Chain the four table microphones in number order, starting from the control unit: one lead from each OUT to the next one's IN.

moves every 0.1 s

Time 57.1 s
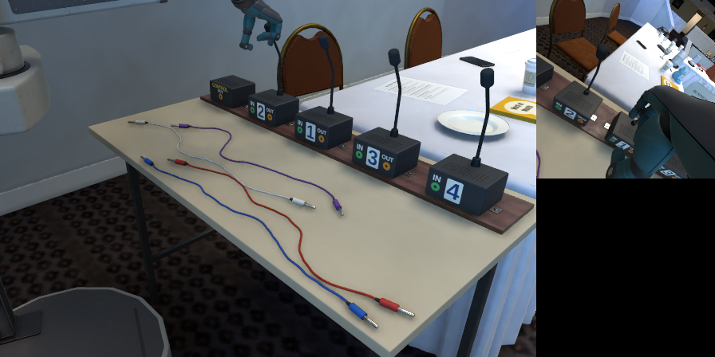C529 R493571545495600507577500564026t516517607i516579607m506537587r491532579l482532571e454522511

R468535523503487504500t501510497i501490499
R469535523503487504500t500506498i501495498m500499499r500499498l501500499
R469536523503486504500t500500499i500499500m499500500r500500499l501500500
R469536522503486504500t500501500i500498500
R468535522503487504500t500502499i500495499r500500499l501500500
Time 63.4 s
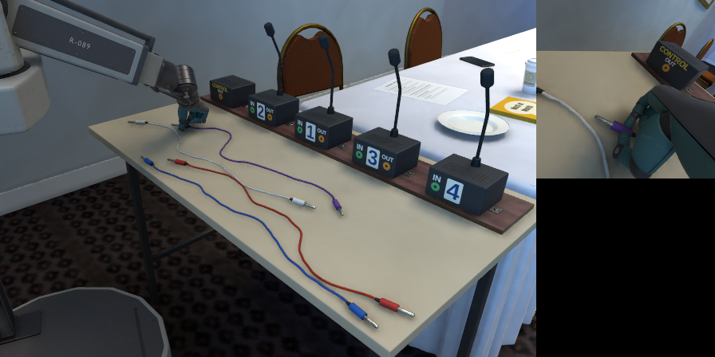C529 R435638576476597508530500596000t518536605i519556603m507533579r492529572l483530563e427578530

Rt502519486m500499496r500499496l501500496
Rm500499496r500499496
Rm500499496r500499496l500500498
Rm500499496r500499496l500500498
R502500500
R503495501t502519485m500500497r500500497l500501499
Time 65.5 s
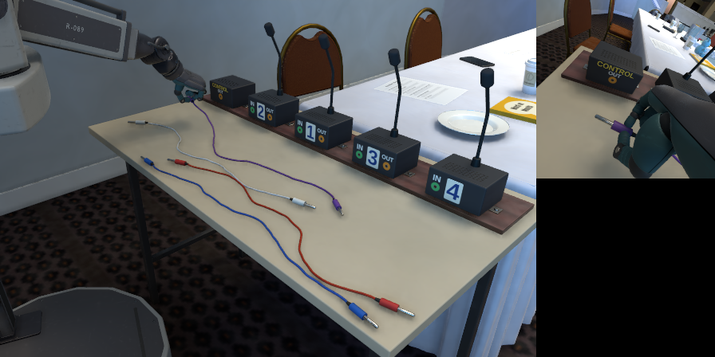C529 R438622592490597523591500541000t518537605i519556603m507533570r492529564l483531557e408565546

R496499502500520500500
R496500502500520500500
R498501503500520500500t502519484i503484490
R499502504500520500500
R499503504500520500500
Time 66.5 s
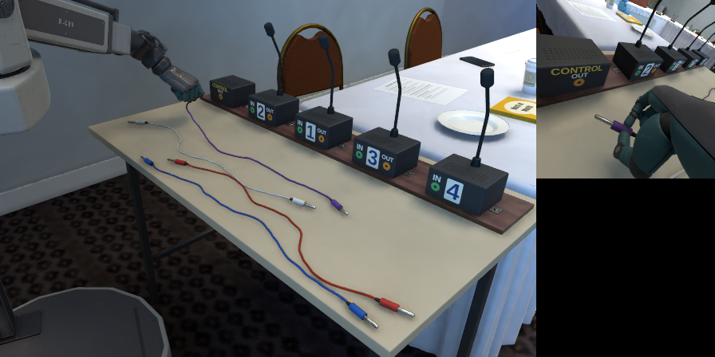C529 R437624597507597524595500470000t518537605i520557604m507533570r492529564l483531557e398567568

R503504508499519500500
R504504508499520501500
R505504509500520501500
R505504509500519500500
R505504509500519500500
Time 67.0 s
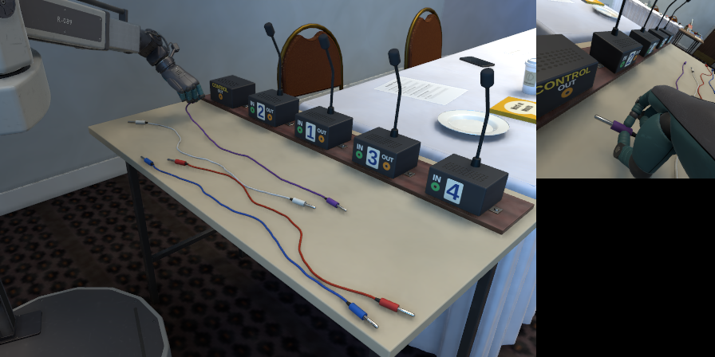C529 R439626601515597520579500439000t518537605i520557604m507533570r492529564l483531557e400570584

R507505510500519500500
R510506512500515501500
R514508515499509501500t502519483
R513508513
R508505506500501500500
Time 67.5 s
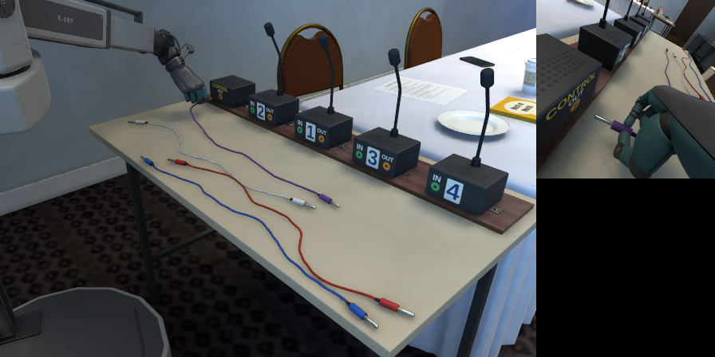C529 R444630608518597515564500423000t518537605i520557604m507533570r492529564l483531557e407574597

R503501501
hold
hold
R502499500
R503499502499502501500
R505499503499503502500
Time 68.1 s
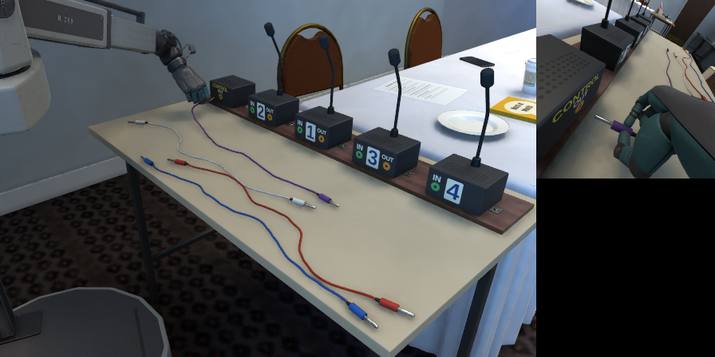C529 R445630609518597515563500422000t518537605i520557604m507533570r492529564l483531557e408574599

R505499503
R505498503499502501500
R505498503499502501500
R506499504
R505500503500501501500
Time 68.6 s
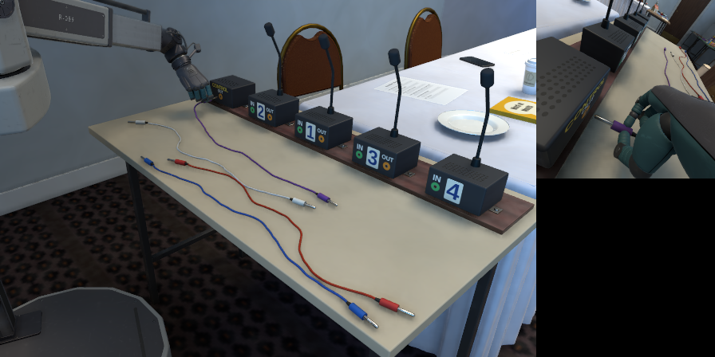C529 R447629610517598513560500420000t518537605i520557604m507533570r492529564l483531557e411573602

R505500503t503519482i503484490
R505499503500501500500
R505499503
R504499503
R504500502
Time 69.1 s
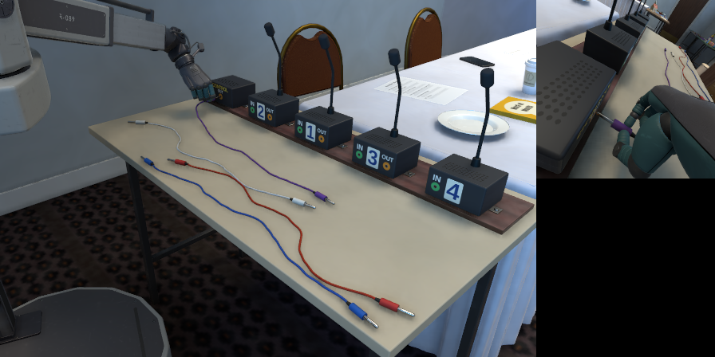C529 R449629612517598512559500419000t519537605i519557605m507533570r492529564l483531557e413573604

R504500502
R504500502
R501500499
hold
R501500500
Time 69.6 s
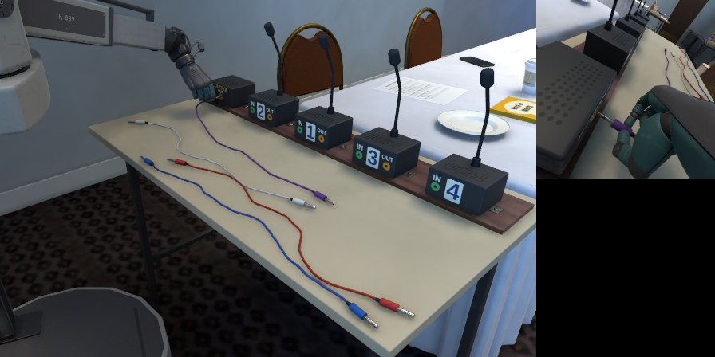C529 R449629612517598512559500419000t519537605i519557605m507533570r492529564l483531557e413573604

hold
hold
hold
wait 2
R500500498t500518483
R499500497
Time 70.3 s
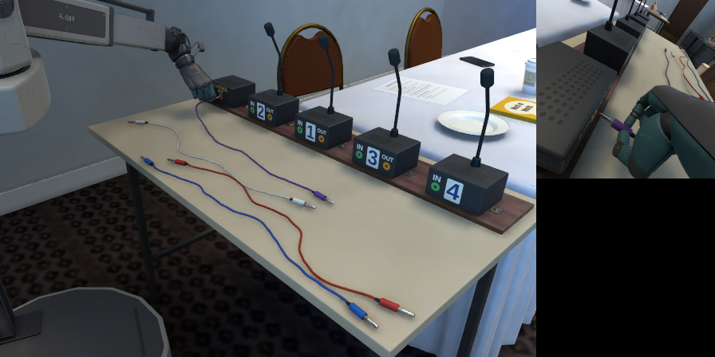C529 R449629612517598512559500419000t519537605i519557605m507533570r492529564l483531557e413573604

R498500497499496501500
R499500499499491501500
R501500500499489501500
R503500501499490501500
R504500501500494500500
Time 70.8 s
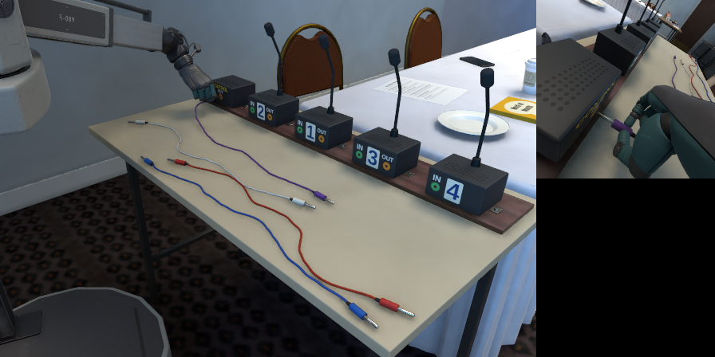C529 R449630612514598513569500428000t519537605i519557605m507533570r492529564l483531557e412573601

R503500501
R503500502
R504500502
R504499502
R504499502
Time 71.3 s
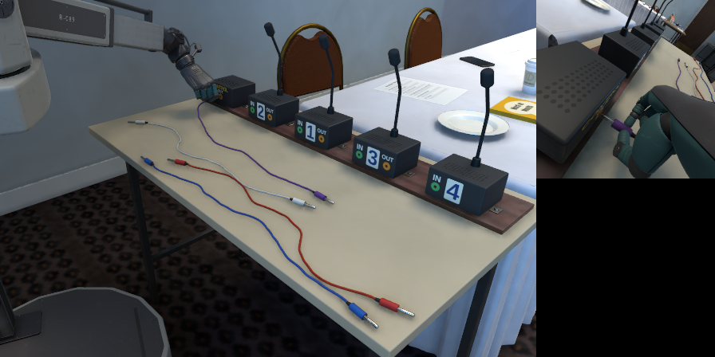C529 R450630613514598513570500429000t519537605i519558605m507533570r492529564l483531557e413573602

R504500502
R504500502
hold
hold
hold
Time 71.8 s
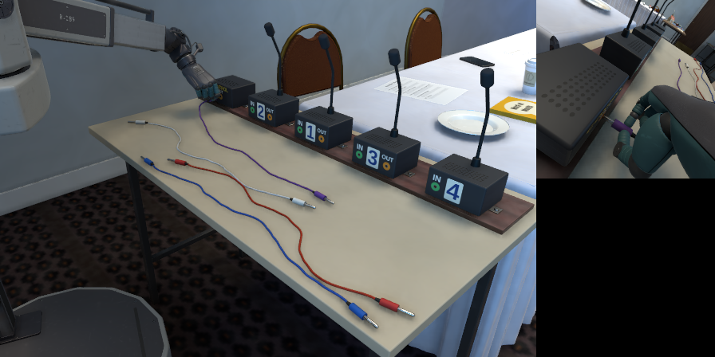C529 R451630614514598513570500429000t518538605i519558605m507533570r492529564l483531557e414573602

R503500502
R505500504t500519482i504482487
R507499505
R508499506
R508500506
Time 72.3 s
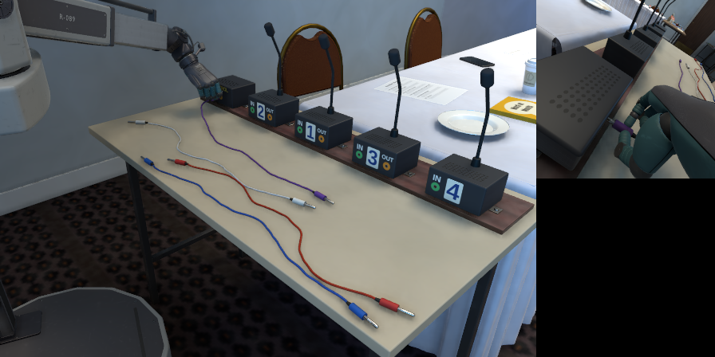C529 R453629615514598513570500429000t517538605i519557605m507533570r492529564l483531557e415573604

R508500507
R510500508
R511500509t504518486i505480484
R511500509
R512500510
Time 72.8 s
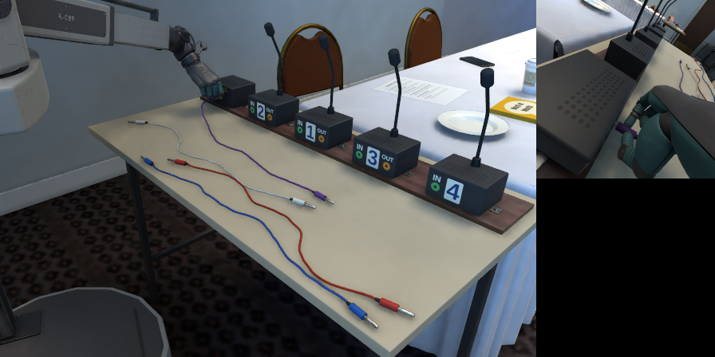C529 R454629617514598513570500428000t512538605i519557604m507533570r492529564l483531557e417573606

hold
hold
hold
hold
R506500504
R507500505
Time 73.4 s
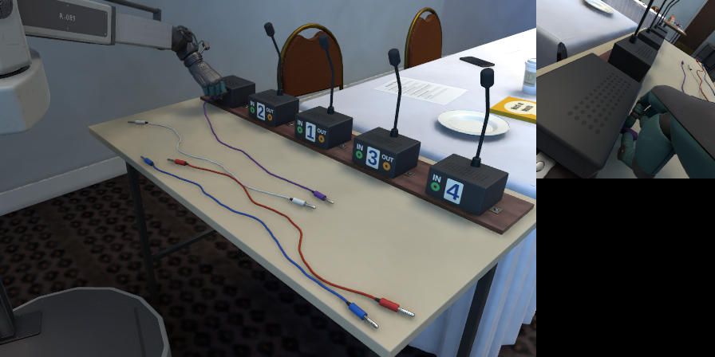C529 R456629619514598513570500429000t513537605i519557604m507533570r492529564l483531557e418573607

R507500505500499501500
R507500505
hold
hold
R504500503t504510494i502489493
R501500500t501500500i500500499r500499500
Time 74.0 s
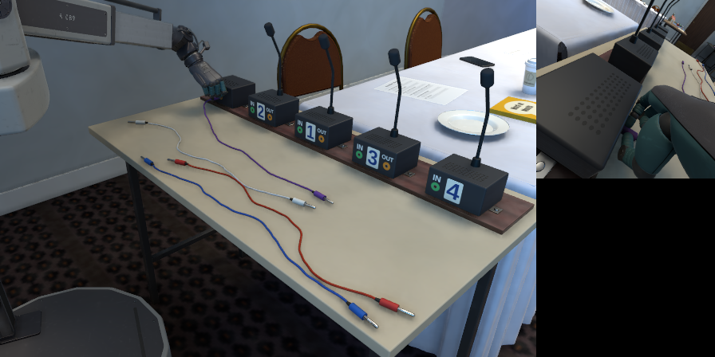C529 R456629619514598514570500429000t513537605i520557604m507533570r492529564l483531557e419573607

R500500499t500499500i500501500r500501500
R500501499i498501500r500500499
Rt500499499r500500499
R500500499t500498500i499501501
R500500499t500495500i499505501m500500501r500500501
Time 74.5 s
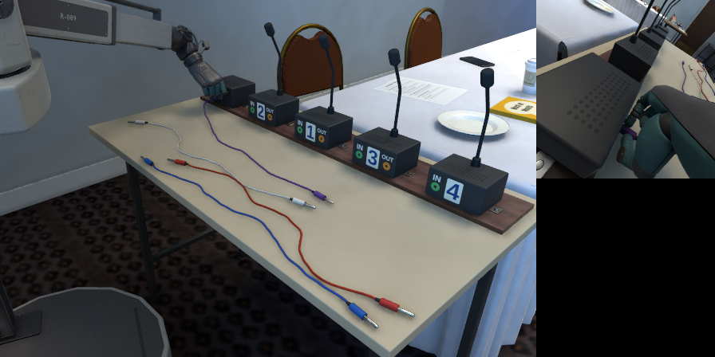C529 R456629618514598514570500429000t512535605i519559604m507533570r493529564l483531557e418573607

R500501498t502491499i498510501m500502505r499501505l500500502
R498501497t504492500i498512501m499501510r499501505l500500509
R497500496t504496500i499506501m499502512l500500506
R497499497t503499500i500501500r499502508l499501509
Rm500501503r500502507
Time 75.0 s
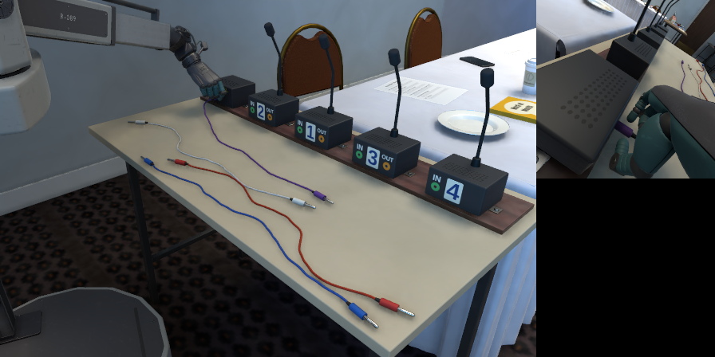C529 R454629617514598514571500429011t516527605i517570606m506535582r492530572l482531564e417573606

Rm500501503r500500505
Rm500501503r500500502
R501498498i500499500r500500501l500501503
R499491494m500501503
R498482488m500501502
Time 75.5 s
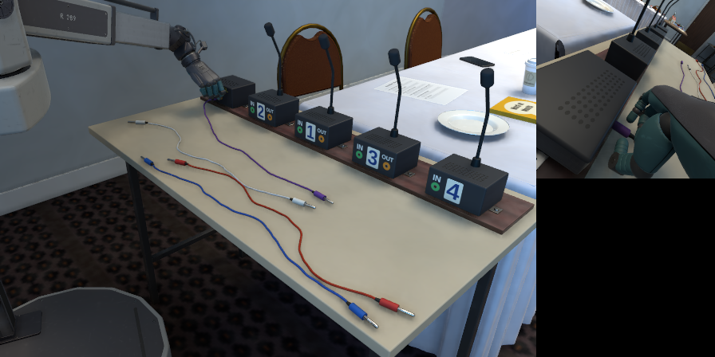C529 R454628616513598514571500429011t517527604i518569605m506536586r492531578l482532570e416571605

R501474476500503500500
R507471463500506500500
R513474455500510500500
R517480451500515500500
R521485450500518499500
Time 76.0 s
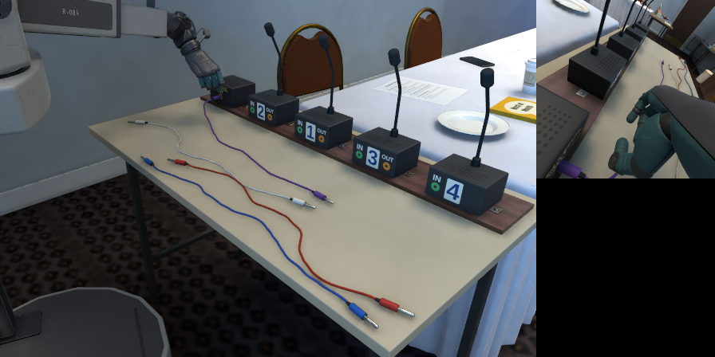C529 R458615598515598512560501420011t517527604i518568605m506536587r492531578l482532570e420560590

R523488449500519499500
R525492448500520499500
R526494449500520499500
R527496449499520499500
R527497449499520499500
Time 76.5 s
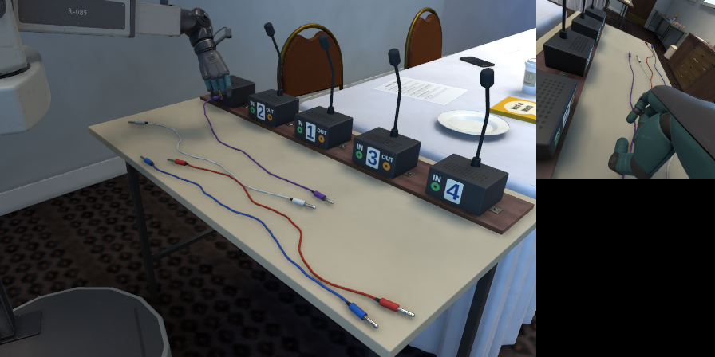C529 R470610571520598507529501404011t517527604i518568605m506536587r492531578l482532570e435556573

R527498449499520499500
R527499450500519500500
R528501451500519500500
R529501450499520499500
R529502450499520499500
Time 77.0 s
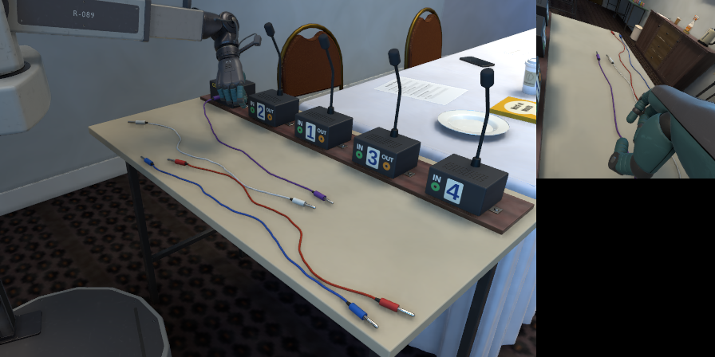C529 R484610545522598499494501400011t517527604i518568605m506536587r492531578l482532570e454556556

R529503451499520499500
R529504450499520499500
R529505451499519499500
R529506451499519499500
R530506451499519499500
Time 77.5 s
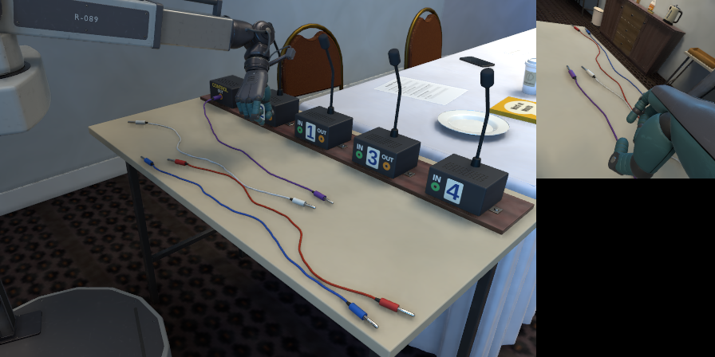C529 R498612519522597491460500408011t517527604i518568605m506536587r492531578l482532570e475558538

R530507451499520499500
R530508452499519499500
R530510452499519499500
R530511453499518500500
R529513455499514500500
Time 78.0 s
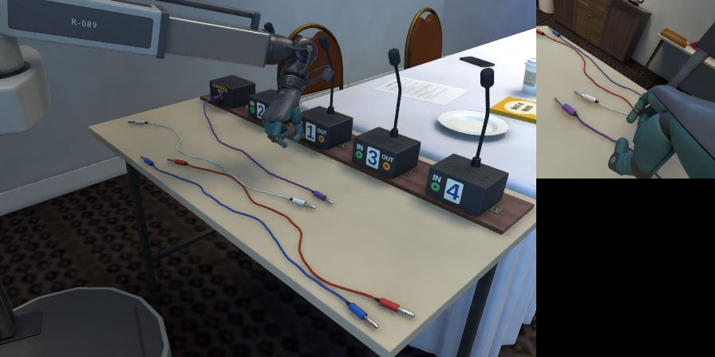C529 R514617493518597483431500428011t517527604i518568605m506536587r492531578l482532570e499563517

R527515458499510499500
R521516467500505499500
R515515478500502500500
R507510489
hold
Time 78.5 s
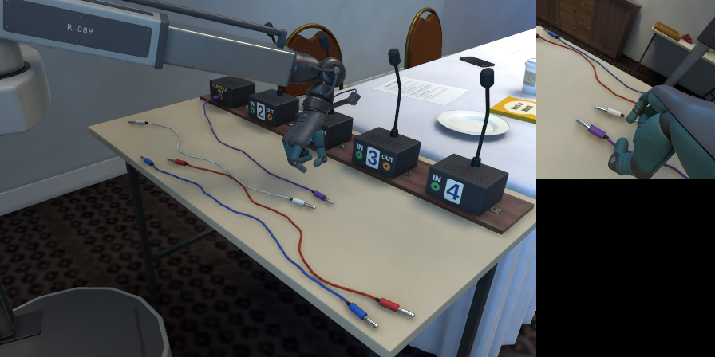C529 R523624478516597481424500435011t517527604i518568605m506536587r492531578l482532570e511569503

hold
hold
hold
hold
R501500501
hold
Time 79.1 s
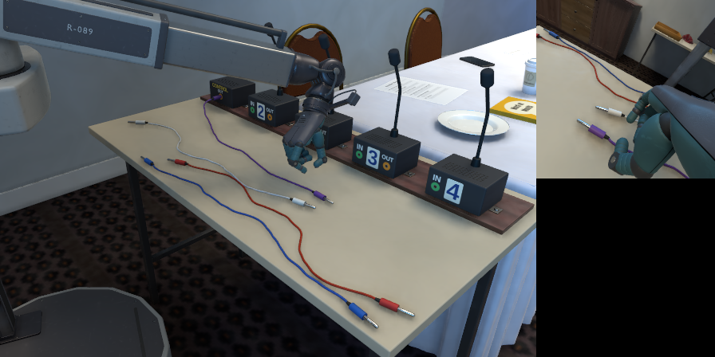C529 R523624478516597481424500435011t517527604i518568605m506536587r492531578l482532570e511570504

hold
hold
R505507492500501500500
R510516485500502500500
R512524483500503500500
R510527486500503500500t500502500i500498500
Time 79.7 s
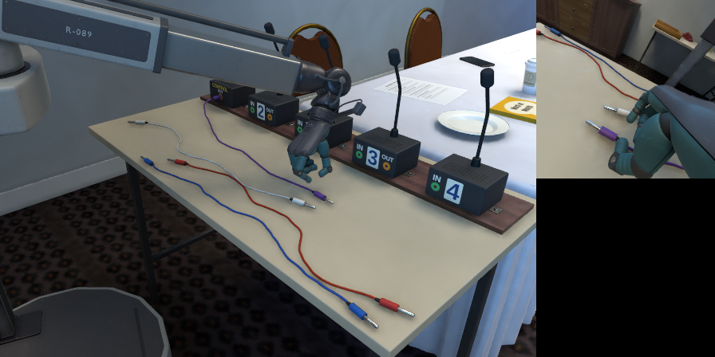C529 R526630474516597480423500437011t517527604i518568605m506536587r492531578l482532570e514575500

R506524491t500505500i500495499
R503518496
R500511499i501495499
Ri501495499
Rt501502499i501495499
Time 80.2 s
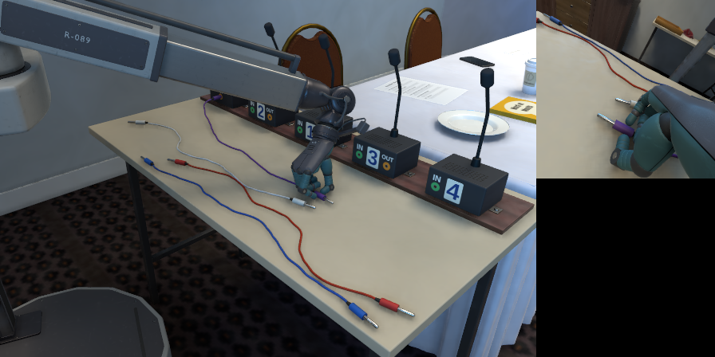C529 R527638472516597480422500438002t517532604i518562604m506536587r492531578l482532570e516582498

Rt500502499i500495499
Rt500503500i500496499
Rt500504500i501496499
Rt500502499
Rt501509495i502491495m500499496r500499497l501499498
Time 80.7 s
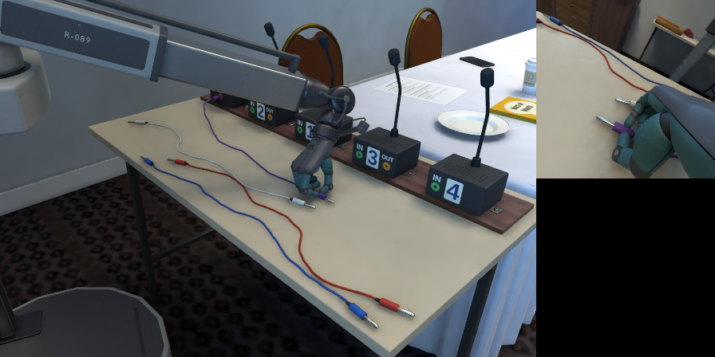C529 R527638472516597480422500438000t517534604i519557604m506536587r492531578l482532570e516582498

R501498500t502516490i503486489m500498496r500499496l502499496
R500489501t502518489i503484488m500498496r500499496
R498478502500499500500t502519487i503484488m500498496r500499496l502500496
R493470507500494500500t502520487m500498496r500499496l502499496
R488467512500488500500m500499496r500499496l501499496
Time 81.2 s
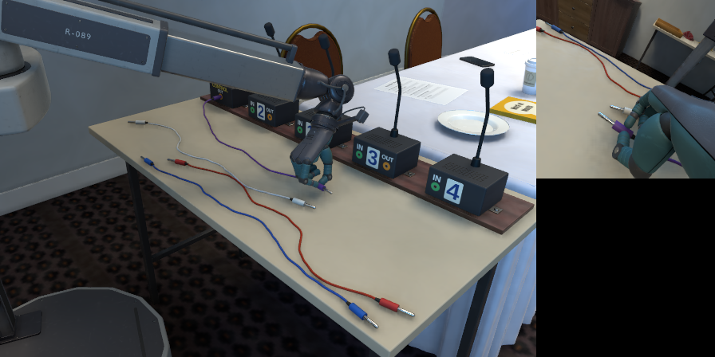C529 R526630473516597481424500435000t518536605i520556603m506534581r492530573l483531564e514575499

R485471516500484500500t502519486m500499496r500499496l501499496
R485479518500482500500t502519485m500499496r500499496l500499496
R485485519500481500500m500499496r500499496l500500497
R485488520500481500500m500499496r500499496
R484492521500481501500t501519485m500499496r500500496l500501498
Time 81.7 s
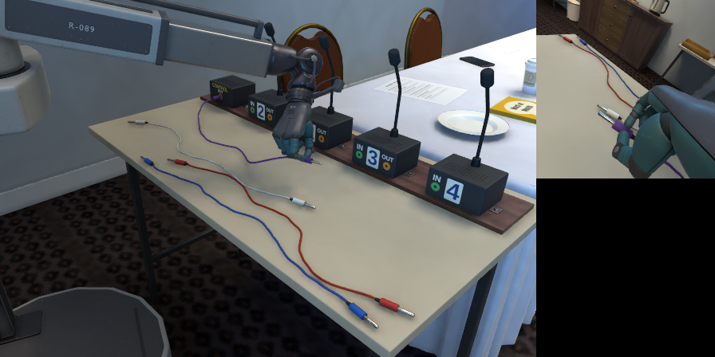C529 R519619483522597487448500414000t519536605i519556603m507532575r492528568l483530559e496565508

R484494521500481501500
R484496523500481500500m500500497r500500497
R485497523500482500500
R486499524500482500500
R487500524501481500500
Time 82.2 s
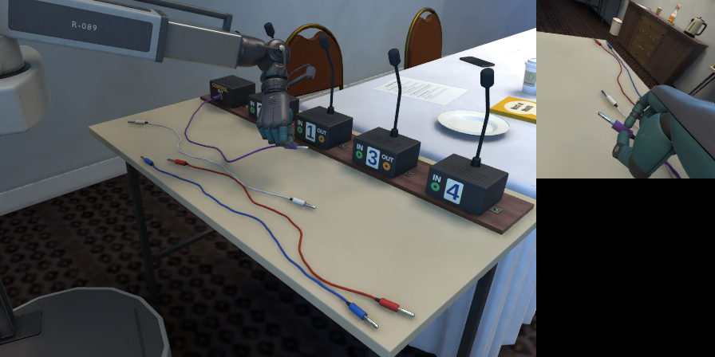C529 R510617495524597494480499402000t519537605i519556603m507532571r492528565l483531557e479562517

R488501524501481501500
R488503524500481501500
R490504525500481500500
R491505526501481500500
R493506526501482500500
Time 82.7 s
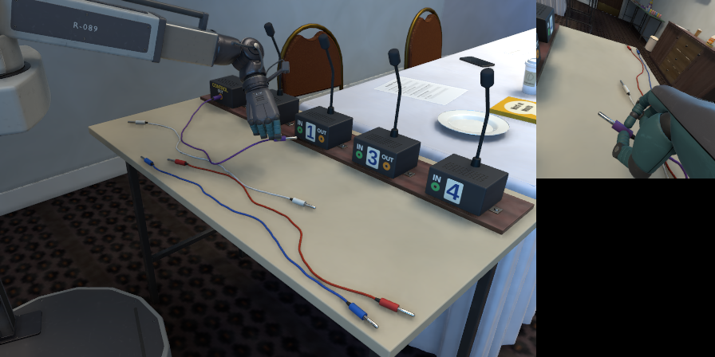C529 R504618508524597503514500401000t519537605i519556603m507532571r492528565l483531557e464563523

R494507526500481500500
R496508525500481501500t501519484i503484489m500501499r500501498
R498509526500481501500
R501510526501481500500
R504510526501482500500
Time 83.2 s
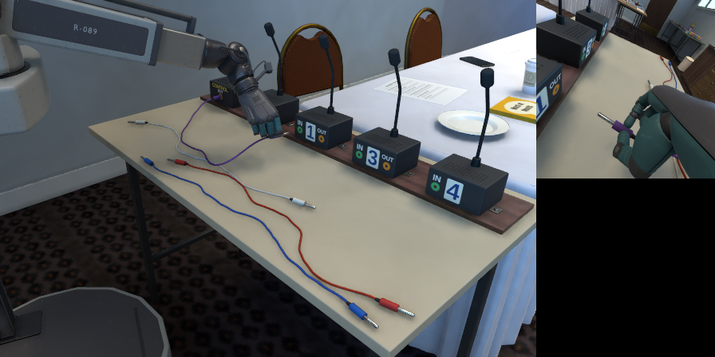C529 R502623523521597511547500412000t518537605i520557604m507533570r492529564l483531557e456566528

R510512527500483500500
R514514528500485500500
R516513524501490500500
R516510518
R510505510
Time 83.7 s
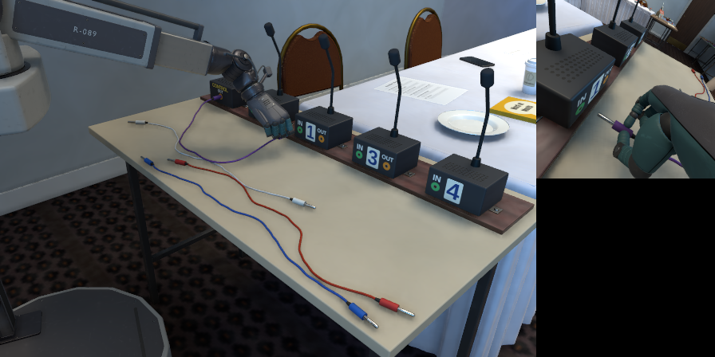C529 R509629536518597515565500424000t518537605i520557604m507533570r493529564l483531557e460572534

R504502503500500500500
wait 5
R501500499t501519483
hold
hold
hold
R502500500500499500500
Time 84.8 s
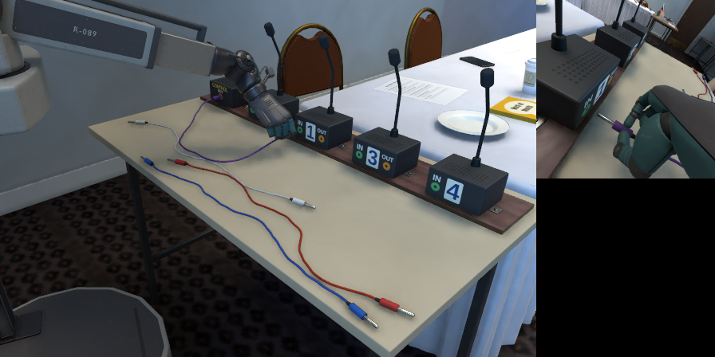C529 R509629536518597515565500424000t518537605i520557604m507533570r493529564l483531557e461573535

R503499502500496500500
R504499503500495500500
R505499503501495500500
R505499503501496500500
R505500503
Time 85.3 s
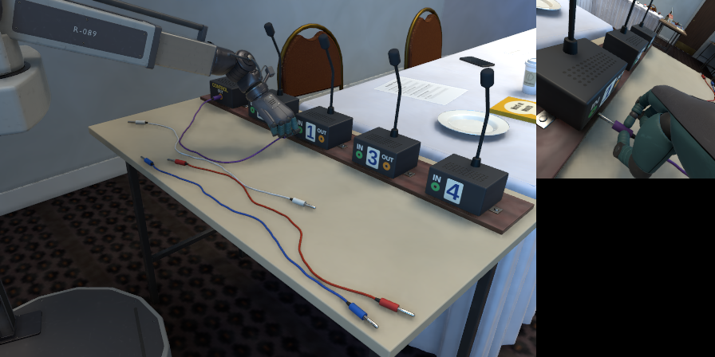C529 R511629538517597517570500429000t518537605i520557604m507533570r493529564l483531557e462572534

R504500503500499500500
R504500503
R503500502
R503500502
R504500502
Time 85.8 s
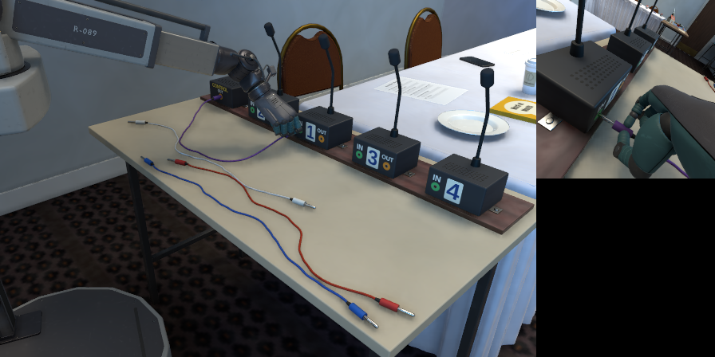C529 R513629540517597517571500429000t518537605i520557604m507533570r493529564l483531557e463572535

R504500502
R504500502
R503500502t502519482i503484489
hold
hold
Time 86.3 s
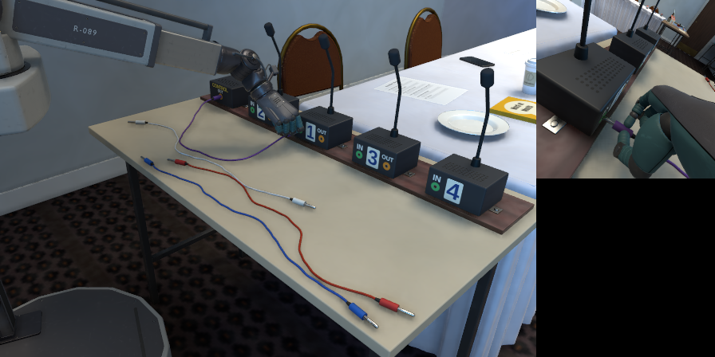C529 R514629541517597517571500429000t518537605i519557604m507533570r493529564l483531557e464572537

hold
R503500501t502520481i504482488
R505500503
R507500505
R508500506
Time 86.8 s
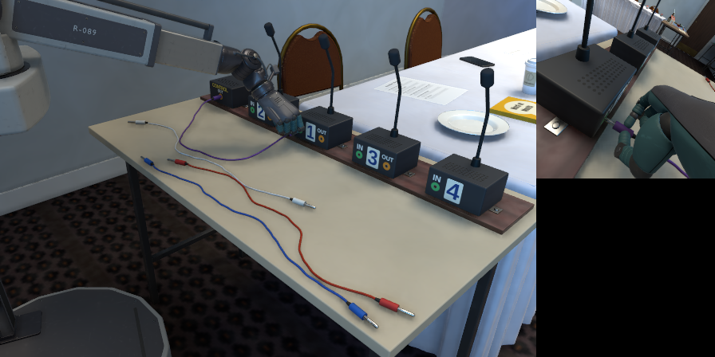C529 R515629541517597517571500429000t517537605i519557605m507533570r493529564l483531557e465572537

R509500507
R508500507
R509500507
R511501508t504519485i505480483
R512501509
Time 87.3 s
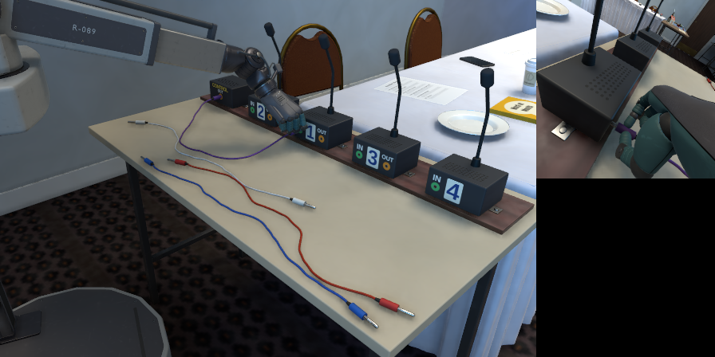C529 R517629543517597517570500429000t515538605i519557605m507533570r493529564l483531557e468572540

R511500509
hold
hold
hold
hold
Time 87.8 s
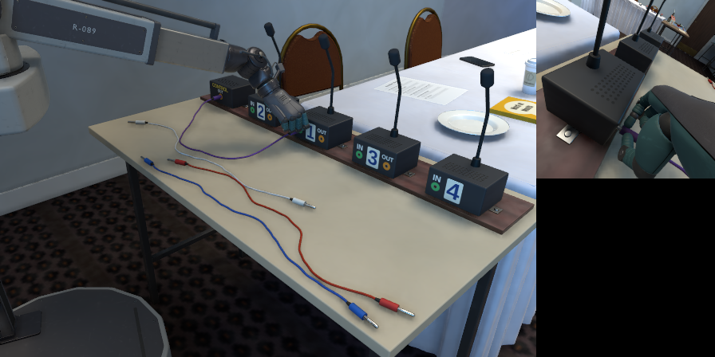C529 R519629545517597517570500429000t512537605i519557604m507533570r493529564l483531557e469573541

hold
hold
R502500502t504511494i502489493
R500500500t499500500i499500500r500500501
R500500499t499499500i499501500r500500501
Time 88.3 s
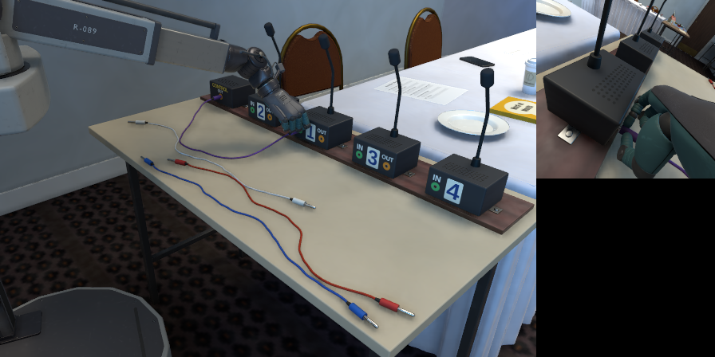C529 R519629545517597517570500429000t513537605i520557604m507533570r493529564l483531557e469572541

R499500499i499501500r500500499
Rt500499500i500501500r500500499
R500501499t500498500i500501500
Rt500494500i499505501m500500501r500500501
Rt503492499i499510501m500502505r499500504l500499505
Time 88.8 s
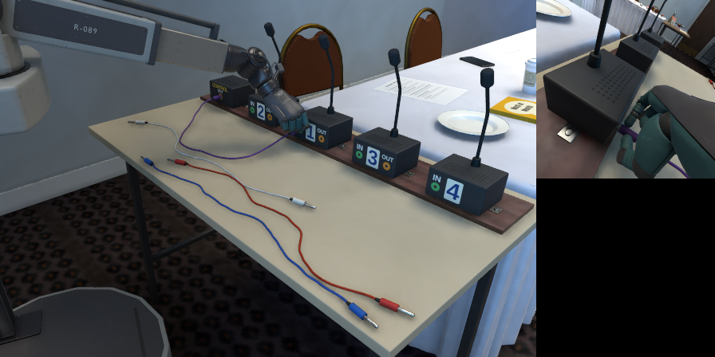C529 R518629545517597517571500429000t512534605i519560605m507533570r493529565l483531557e469572540

Rt503492499i498512501m500501510r499502509l500500508
Rt504496499i499506500m500502512l500500506
Ri500501500m500502508r499501505l500501504
Rt502500500m500502504r500501503l500502506
Rm500501503r500501503
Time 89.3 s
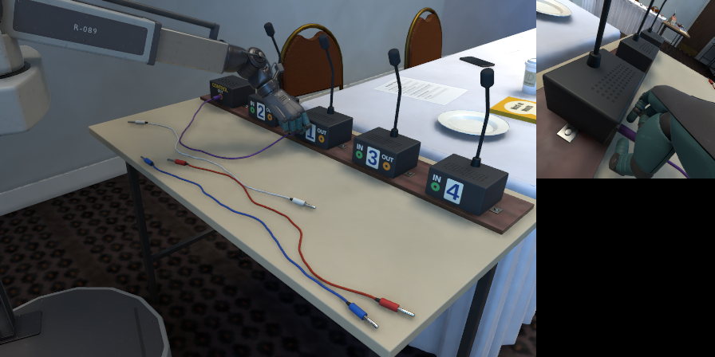C529 R518629545517597517571500429011t517526604i518569606m507535583r492530575l483531565e468572540

Rr500501503l500501505
Rm500501502
Rm499501502
R498494498
R493485496m500500502
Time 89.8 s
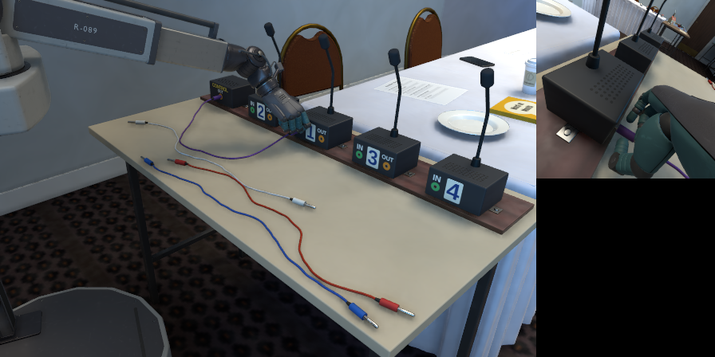C529 R518627544517597517571500429011t517527604i518569606m506536586r492531578l482532570e468572540

R485477496500496500500
R477472499500490500500
R473475502500485500500
R475482505500482500500
R478489507500481500500
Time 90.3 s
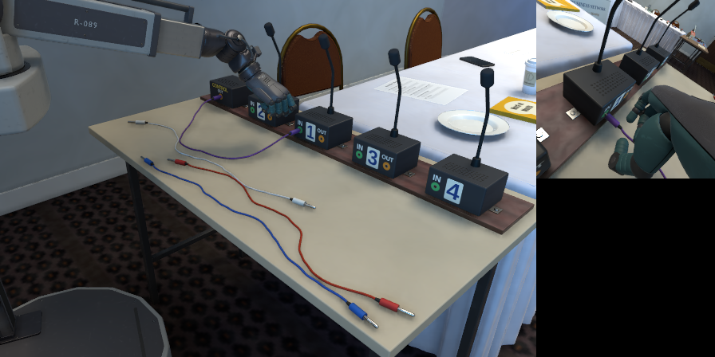C529 R505615545513597520585499447011t517527604i518569606m507536587r492531578l482532570e456561534

R479492508501481500500
R478494508501481500500
R478495509500480500500
R479496510500480501500
R480497511501480501500
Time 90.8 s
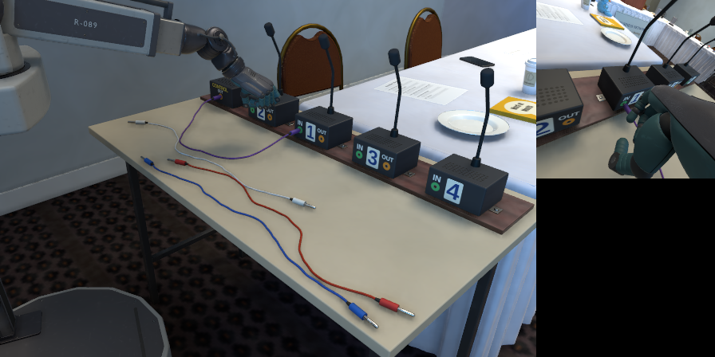C529 R493612551505597523598500480011t517527604i518569606m507536587r492531578l482532570e445558528

R480498512501481500500
R480499513501481500500
R481500513501480501500
R482500514501480501500
R482500514501481501500
